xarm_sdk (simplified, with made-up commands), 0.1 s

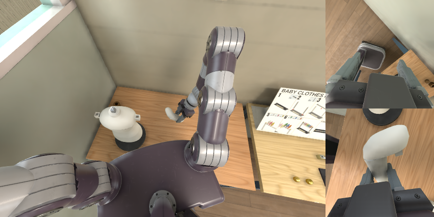R 309 -194 200, -5 44 -90, 100 1 -5, 35. L 22 446 309, -1 4 -100, 99 14 -1, 94. Base. Camera 4 -17 908, 48 -13 -87, -27 -96 0
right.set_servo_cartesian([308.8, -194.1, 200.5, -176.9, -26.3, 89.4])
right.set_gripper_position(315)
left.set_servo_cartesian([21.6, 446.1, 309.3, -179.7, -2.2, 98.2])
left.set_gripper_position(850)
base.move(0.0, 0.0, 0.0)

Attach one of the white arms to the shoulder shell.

right.set_servo_cartesian([298.5, -154.5, 227.8, -176.1, -36.7, 104.0])
right.set_gripper_position(236)
left.set_servo_cartesian([21.8, 446.1, 309.3, -179.7, -2.1, 98.2])
base.move(0.0, -0.1, 0.0)
